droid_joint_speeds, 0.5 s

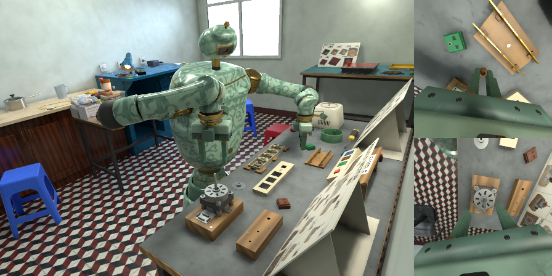R joints 132 71 -103 119 -117 122 -114, 428 -337 209, 0 -1 -100, 87 50 0, 56. L joints 74 50 -67 124 119 -125 -29, 427 210 49, 0 0 -100, 61 -79 0, 15. Torso joints 232. Base. Camera 954 -807 581, -70 60 -39, 67 73 -8

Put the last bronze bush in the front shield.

[0.00, 0.00, 0.00, 0.00, 0.00, 0.01, 0.00, 0.49, 0.48, -0.59, -0.21, -0.37, 0.32, -0.13, 0.39, 1.00, -0.001, 0.000, 0.000, 0.000]
